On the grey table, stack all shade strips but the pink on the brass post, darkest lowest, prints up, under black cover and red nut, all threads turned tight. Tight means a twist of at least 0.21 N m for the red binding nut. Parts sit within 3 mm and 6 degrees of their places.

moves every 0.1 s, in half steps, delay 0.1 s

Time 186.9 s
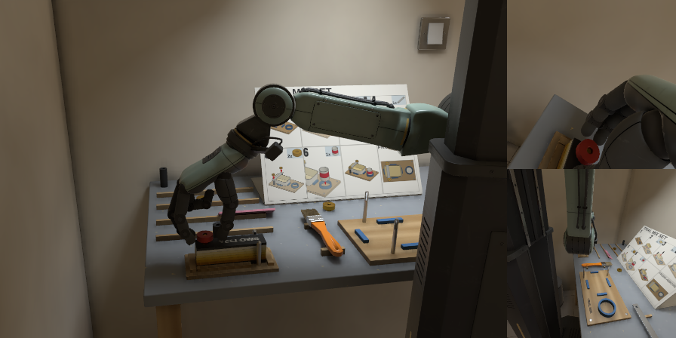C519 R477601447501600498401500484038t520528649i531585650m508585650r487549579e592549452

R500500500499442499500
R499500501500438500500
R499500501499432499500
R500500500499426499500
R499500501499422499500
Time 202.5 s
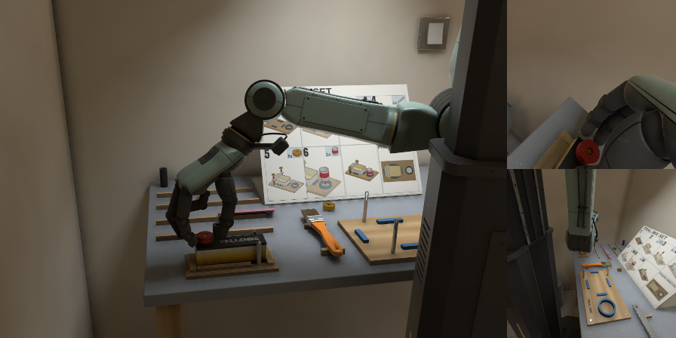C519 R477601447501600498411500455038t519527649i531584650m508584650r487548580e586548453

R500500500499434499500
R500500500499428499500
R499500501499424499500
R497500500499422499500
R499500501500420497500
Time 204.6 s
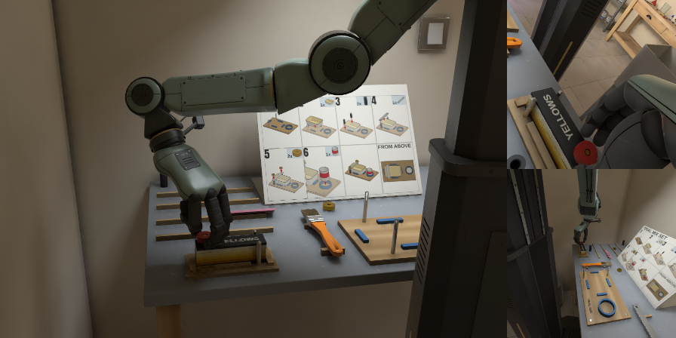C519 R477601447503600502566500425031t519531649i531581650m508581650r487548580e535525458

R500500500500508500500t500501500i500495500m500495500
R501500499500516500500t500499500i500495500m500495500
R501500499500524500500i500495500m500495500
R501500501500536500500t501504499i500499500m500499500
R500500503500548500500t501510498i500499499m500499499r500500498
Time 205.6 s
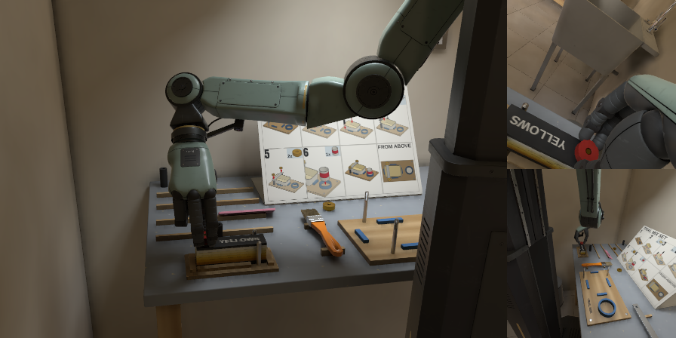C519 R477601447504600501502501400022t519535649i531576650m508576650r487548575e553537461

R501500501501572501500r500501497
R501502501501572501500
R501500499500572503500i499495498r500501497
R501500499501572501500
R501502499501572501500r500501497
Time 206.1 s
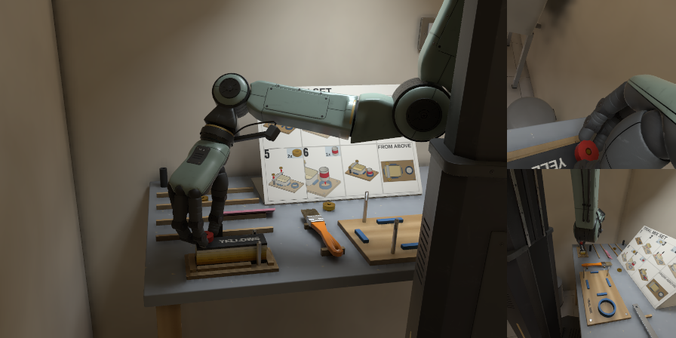C519 R477601447503600498432501427022t519535649i531575650m507575650r487549570e578547456

R501500499501568501500
R503500500501562501500
R501500499501558501500r500502499
R501500499501556501500
R501500499501554501500
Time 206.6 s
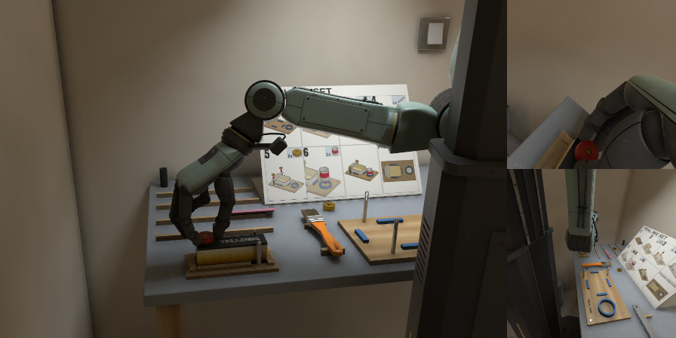C519 R477601447502600497404501474022t519535649i531575650m507575650r487551568e590549452

R501500499501552501500
R500500500501552501500
R500500500503552500500
R501500499501554499500
R500500497501556499500
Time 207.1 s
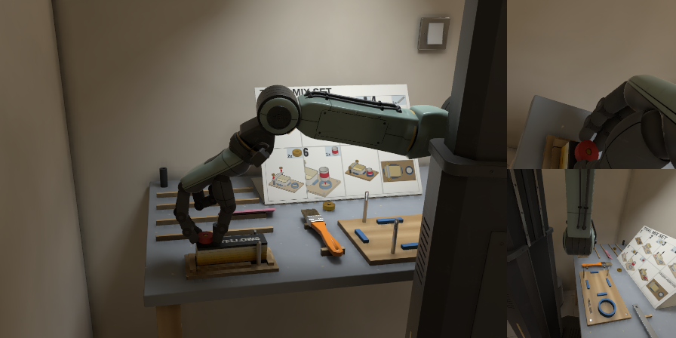C519 R477601447499600497404500529022t519535649i531575650m507575650r487552567e593549451

R500500497503556500500
R501500499503560500500
R501500499501564499500
R499500499501568499500
R499500499501568499500
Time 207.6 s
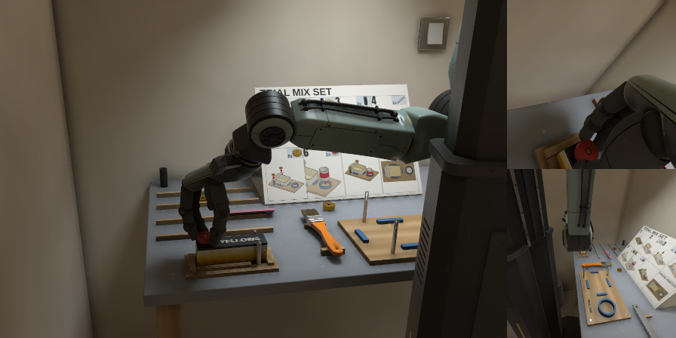C519 R477601447497600498431500573022t519535649i531576650m507575650r487552567e587548448

R500498497500562497500
R500498497500552497500
R499500499501538499500
R499500499501526499500
hold
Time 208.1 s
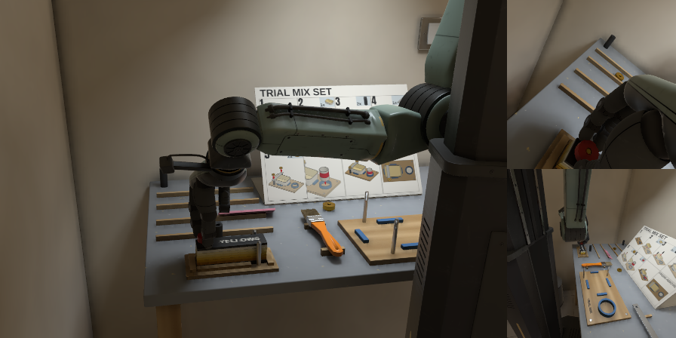C519 R477601447496600500480499598022t519535649i531576650m507575650r487552567e571545442

R501498499
hold
hold
Rt500507498i499496499m500496498
R500500500500496500500t500502500i500499500m500499500
R500500500500488500500t500499500i500501500m500501500
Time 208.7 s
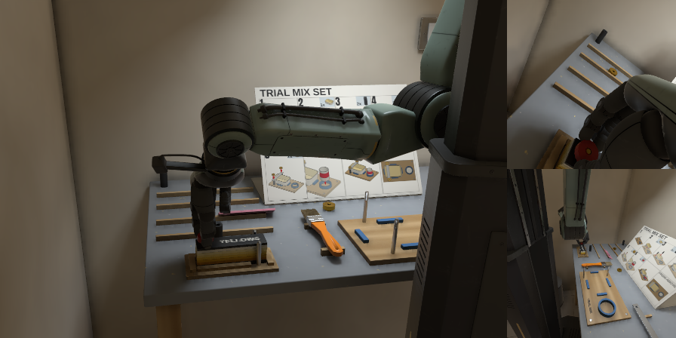C519 R477601447497600500481499598023t519534649i531576650m507575650r487552567e571545442

R500498500500478500500
R501500499499462499500t500499500i500501500m500501500
R500500500499448499500i500501500m500501500
R501500501499438501500t500496500i500504500m500504500
R501500501499432501500t500494500i500507500m500509500r500498504
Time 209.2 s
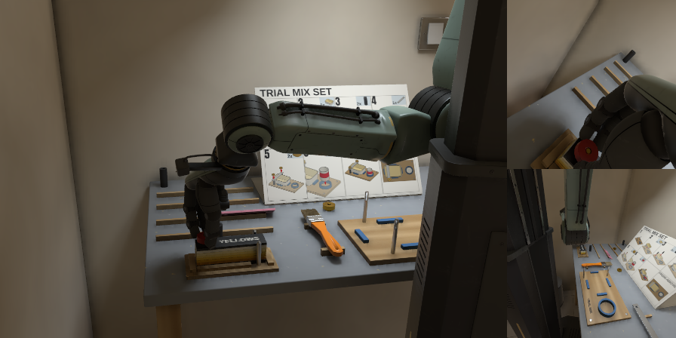C519 R477601446499600498444501583028t519532649i531579650m507578650r487552567e582547446

R501500501500432503500t500496500m501509500r500497508
R501498501500436503500i500503500m501505500r500497509
R501498501499440501500m501500500r500499507
R499500501499444501500m500498500r500500505
R499502501499446501500r500500503
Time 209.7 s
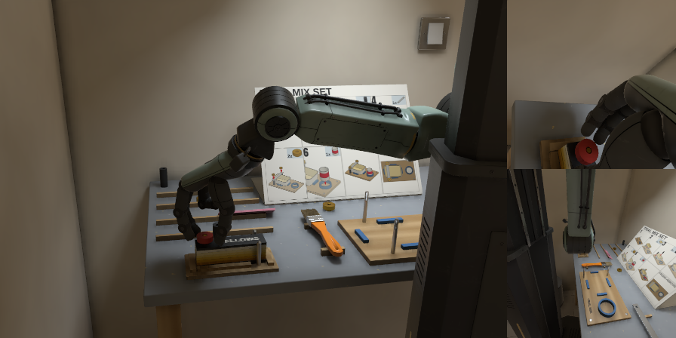C519 R477601447500600498407500537038t519528649i531585650m508585650r487549578e593549450

R501500501499448501500
R501500501499448501500
R500500500500448500500
R499500501500446500500
R499500501499444499500
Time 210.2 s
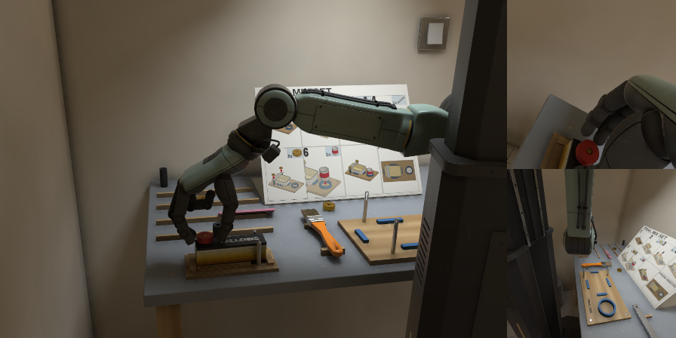C519 R477601447501600498401500486038t519528649i531585650m508584650r487549580e592549452

R499500501499444499500
R499500501500442500500
R499500501500438500500
R500500500499434499500
R500500500499428499500
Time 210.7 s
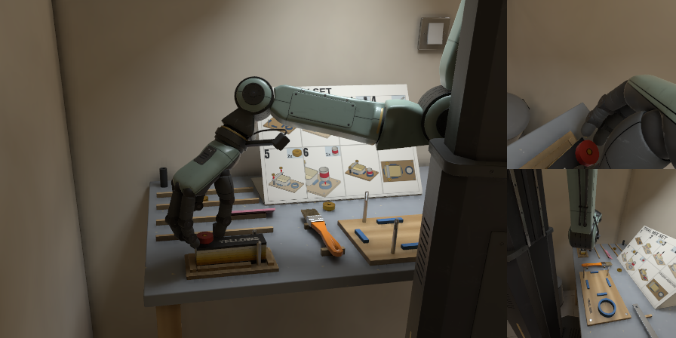C519 R477601447502600498425500434038t519528649i531585650m508584650r487549580e580547455

R499500501499424499500
R499500501500422497500
R499500501500422497500
R500498500500420497500
R500498500500420497500
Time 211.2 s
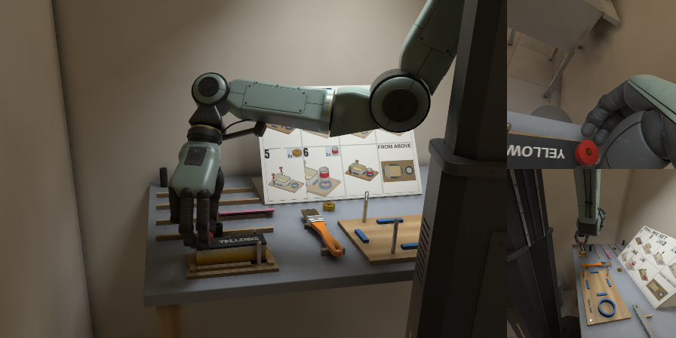C519 R477601447502600499482500402038t519528649i531585650m508584650r487549580e562542460

R499498499500420497500
R500498497501422499500
R500498500501430499500
R501500499503440497500
R501498499503456497500
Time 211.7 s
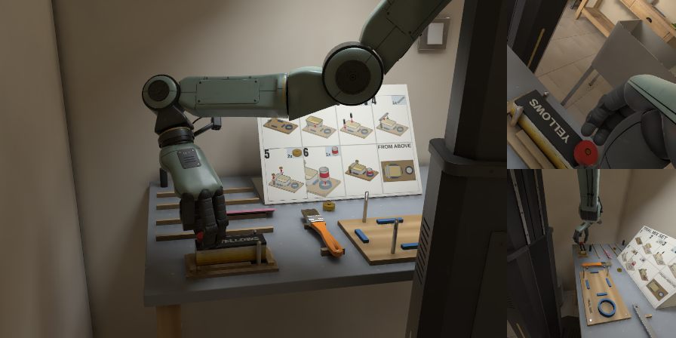C519 R477601447502600501550500414038t519528649i531585650m508584650r487549580e541530460

R500498500501470499500
R500500500501484499500
hold
hold
R501498501500500500500
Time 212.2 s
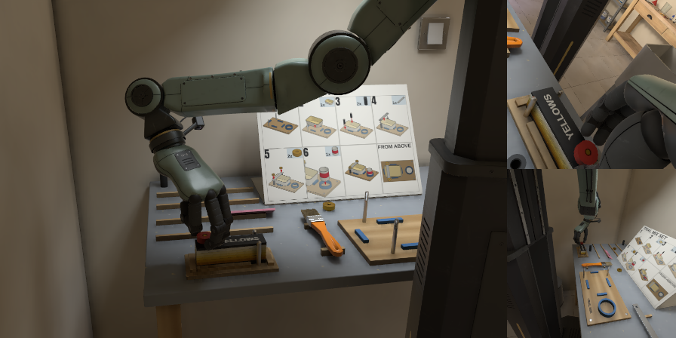C519 R477601447503600502566500425038t519528649i531585650m508584650r487549580e534525457

hold
R500500500t500503500i500498500m500498500
R500500500500502500500t500506500i500495500m500494500
R500500500t500506500i500495500
R500500500500504500500t500506500i500495500m500494500
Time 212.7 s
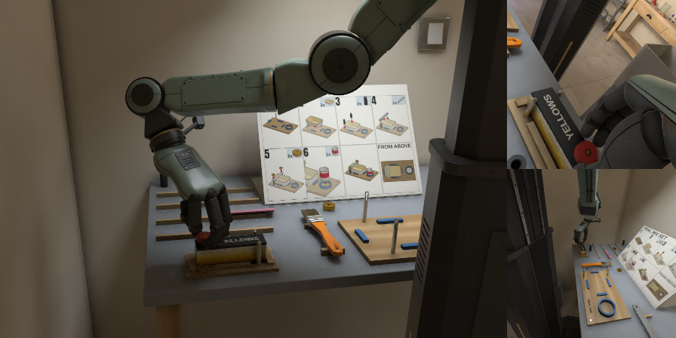C519 R477601447503600502566500425030t519532649i531581650m508581650r487549580e535525457

R500500500500508500500t500500499i500495500m500494500
R501500499500516500500i500495500m500494500
R503502500500526500500t500499500i500494500m500499500
R501500501500538500500i500494500m500501499
R501500501500548500500t501503500i500499500m500497499
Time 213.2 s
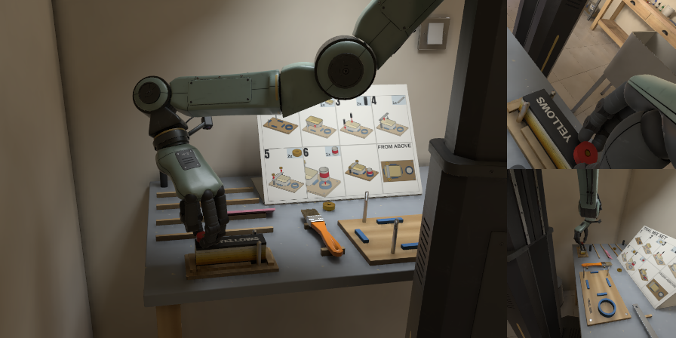C519 R477601447503600502549500413025t518531649i531574651m508576650r487549580e539529459

R501502501500558500500t502508498i499499499m500494498r500500498
R500502500500568503500t502511497i499497498m500493498r500500496
R501500501500572503500t502511497
R503500500499572501500t501511498i499495499m499493498r500500496
R503500500500572500500r500500497
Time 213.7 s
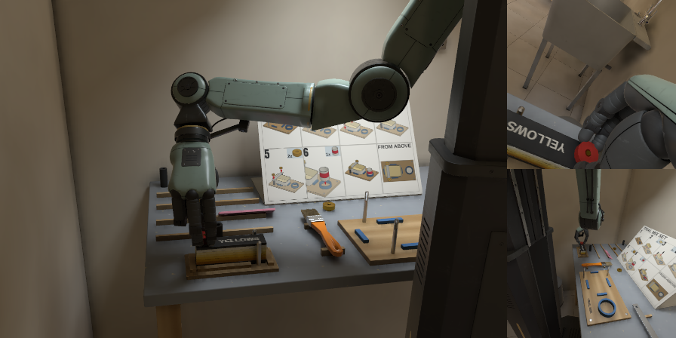C519 R477601447503600500488500401022t519533648i531574650m508574650r487549575e557539460

R501500501500572500500r500500497
R501500501501572501500r500501497
R503500500501574501500
R503500500501572501500t502511497r500501497
R503502500501572501500
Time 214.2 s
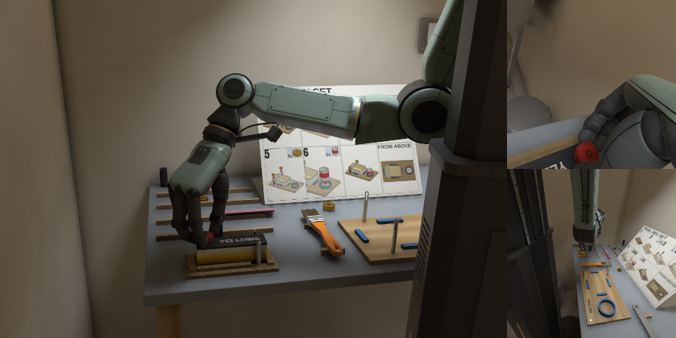C519 R477601447503600498427501432021t518533649i531573650m508574650r487550571e578547456

R503502500501568501500r500501497
R503502500501562501500
R503502500501558501500
R503500500501556501500
R504500499503554500500
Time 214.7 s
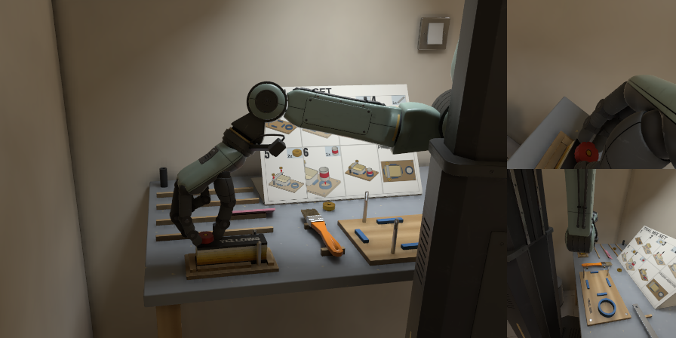C519 R477601447501600496402500479021t518534648i531573650m508574650r487551568e590549452

R504502499503552500500
R501502499503552500500
R501502499501552499500
R503502500501552499500
R503502500501554499500
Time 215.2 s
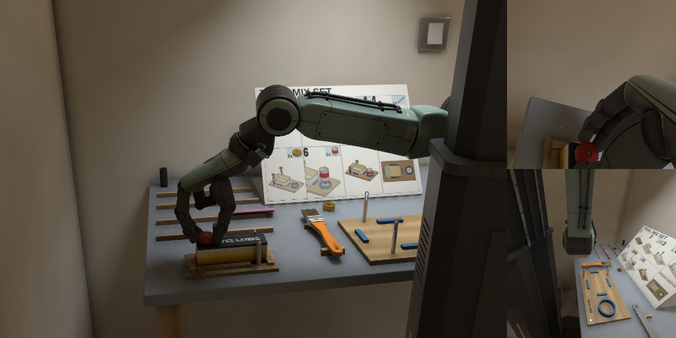C519 R477601447499600496404500529021t519534648i531574650m508574650r487551568e594549451

R503502497501558499500
R503502497501560499500
R503502497503562497500
R501500499503568497500
R501500499501570499500
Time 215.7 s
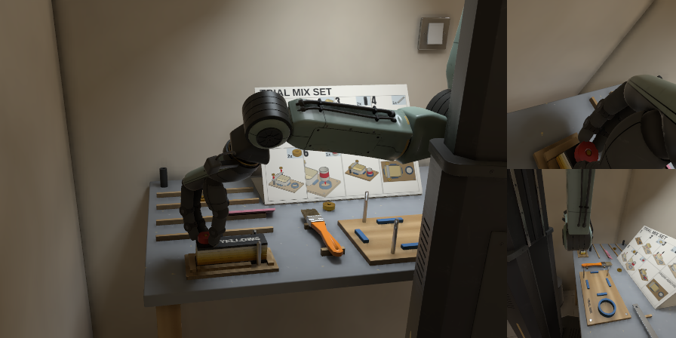C519 R477601447497600498436500577021t519534648i531574650m508574650r487551568e587548448

R501500496500562497500
R501500496500552497500
R501500499500540497500
R501500499500526497500
R500500497500512497500
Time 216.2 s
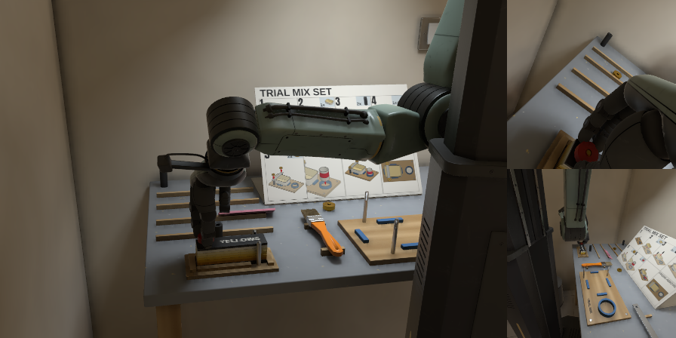C519 R477601447496600499480500598021t519534648i531574650m508574650r487551568e573545443

hold
hold
R500500497501498499500t501506499i499496499m500495498r500501500
R500500497501494499500t500501500i500499500m500499500r500501500
R500500497499486499500t500499500i500501500m500501500r500499500
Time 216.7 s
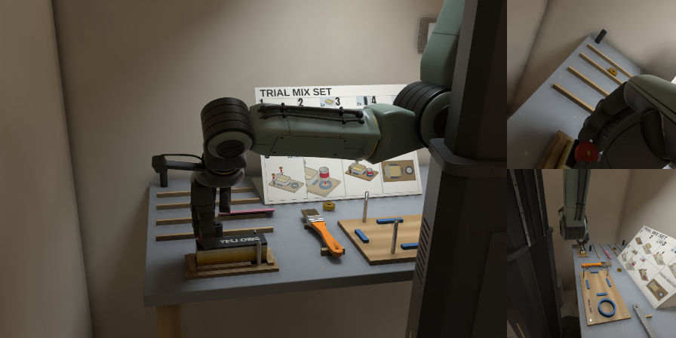C519 R477601447497600500482499598023t519533649i531574650m508574650r487552568e571545442

R501500499499478499500r500499500
R501500499500462500500i500501500m500501500
R500500500500448500500t500499500i500501500m500501500
R501500501500438500500t500496500i500503500m500504500
R501500501500432500500t500492500i499510499m500510499r500499504
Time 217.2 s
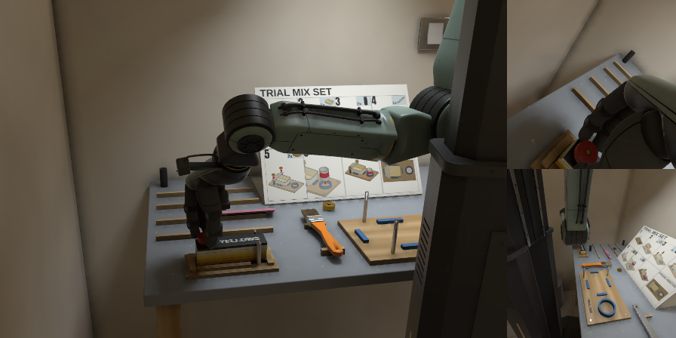C519 R477601447498600499444500583028t519531649i531577651m508577651r487551568e582547446

R501500501499432501500t500494500i500508499m500510499r500499506
R500500500499436501500t500498500m500505500r500500508
R500500500499440501500t500502500i500501500m501500500r500499507
R500500503499444501500i500499500r500499505
R500500503499446501500m500499500r500499503
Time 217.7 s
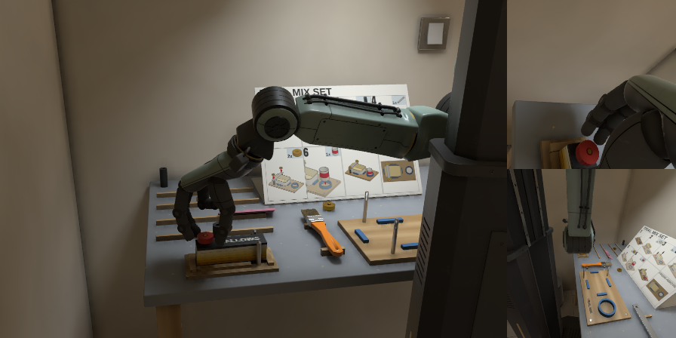C519 R477601446500600498409501542040t519526649i531585650m508585650r487549577e591549450

R500498500499446501500t500501500
R501500501500448500500r500500501
R501502501500448500500
R499502501499448501500
R499500501499446501500
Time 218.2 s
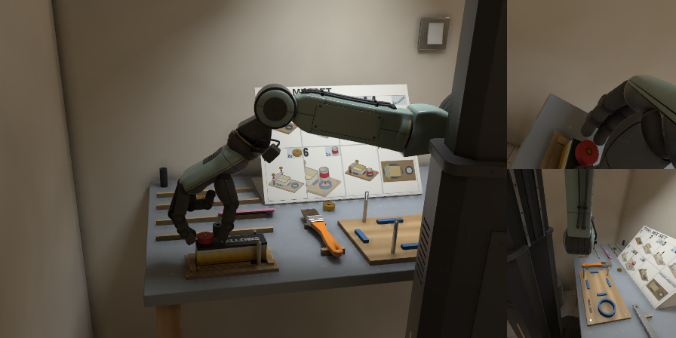C519 R477601447500600497401500487038t519528649i531584650m508585650r487548580e592549452

R499498501499444499500
R500500500499442499500
R500500500500438500500
R499500501501434499500
R499500501500428497500
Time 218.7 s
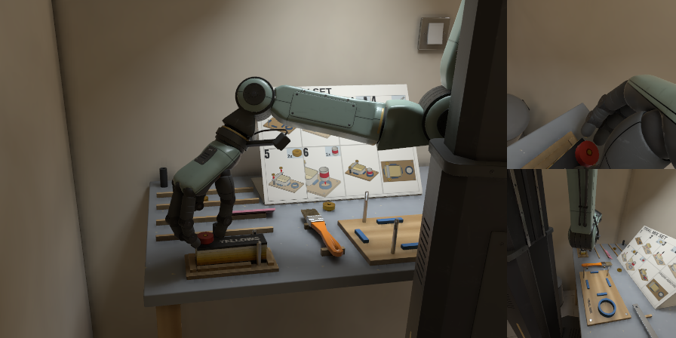C519 R477601447501600498420500440038t519528649i531584650m508585650r487548580e584548454

R499500501499422499500
R499500501499420499500
R499500501500422497500
R499500499500422497500
R500498497500420497500
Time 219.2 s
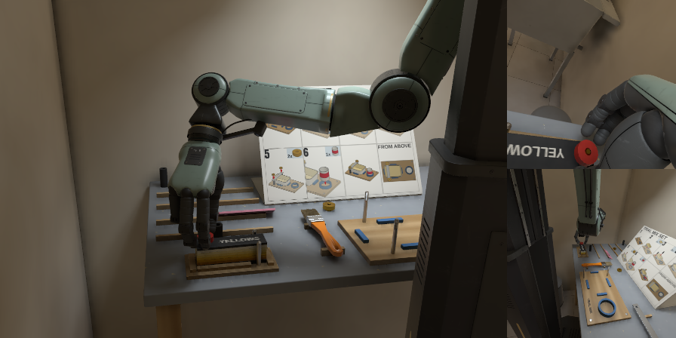C519 R477601447502600499489500401038t519528649i531584650m508585650r487548580e558540460

R500498500500420497500
R500498500503422497500
R500498500503428497500
R501498499501440499500
R501498499501456499500
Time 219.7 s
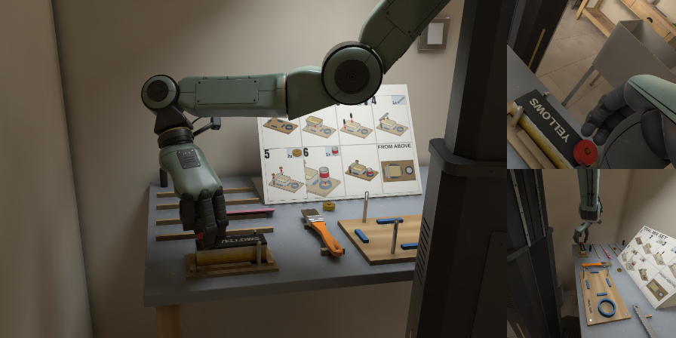C519 R477601447502600501551500414038t519528649i531584650m508585650r487548580e541530460

R501498499501470499500
R500500500501484499500
R500500500
hold
hold
Rt500503500i500497500m500496500
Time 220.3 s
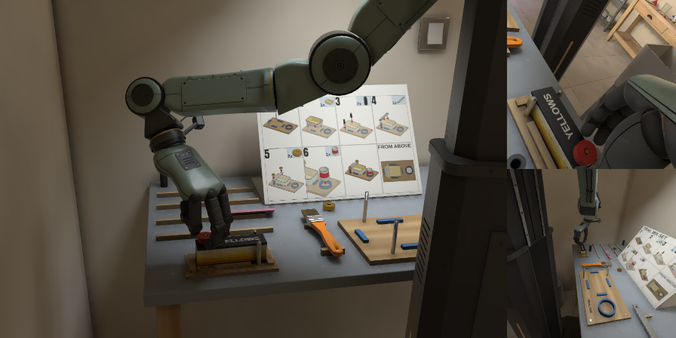C519 R477601447502600502566500425038t519528649i531584650m508585650r487548580e535525457

R500500500500502500500t500505500i500496500m500495500
R500500500500506500500i500496500m500495500
R501500501500510500500t500504500i500496500m500495500
R501500501500516500500t500504500i500496500m500495500
R500500500500524500500t500504500i500496500m500494500
R500500500500536500500t500499500i500495500m500494500
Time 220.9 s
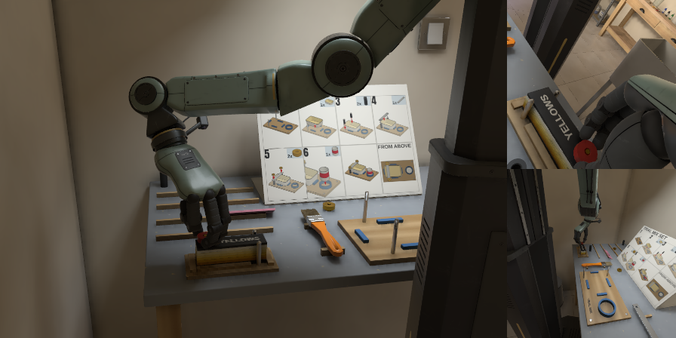C519 R477601447503600502560500420025t519533649i531578650m508577650r487548580e536527458

R501500501500548500500t501502499i499500500m500499499
R501502501500560500500t501507498i499499499m500498498r500500498
R501502501500568500500t502513497i499498499m500497498r500500496
R503500500499572501500
R503500500500572503500i500496499m500496498r500500496
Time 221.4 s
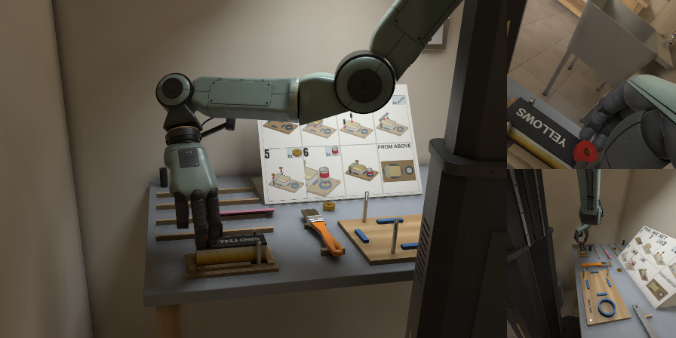C519 R477601447504600501509500400022t519535648i530577650m508575650r487549577e553537461

R503500500501572501500m500495498r500500497
R503500500500572500500t502509498r500500497
R503502500499574501500r500501497
R503502500500574503500
R503500500501572501500r500501497
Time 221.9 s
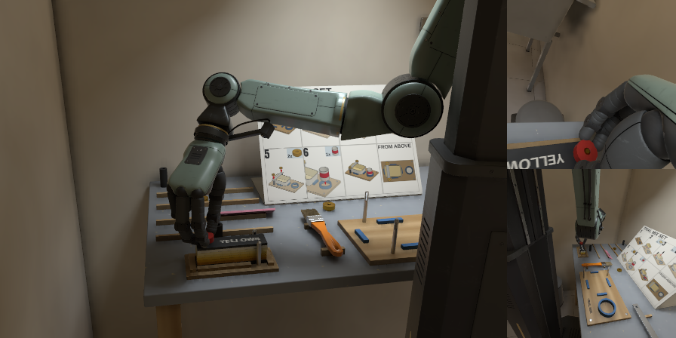C519 R477601447503600498442500418022t519535648i531577650m508575650r487549572e574546457

R503500497501570501500
R503500497501568501500r500501497
R503500500501564501500
R501502499501558501500
R501500499501554501500
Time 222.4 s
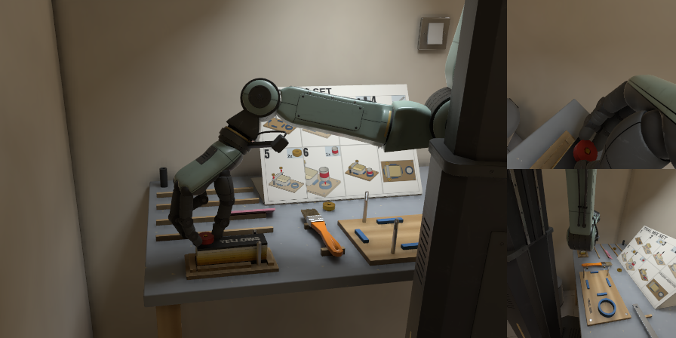C519 R477601447502600497405501469022t519535648i531577650m508575650r487551568e590549452

R501500499501554501500
R501502499501554501500
R501500499503552500500t503509498r500501500
R501500499501552499500
R499500499500552500500
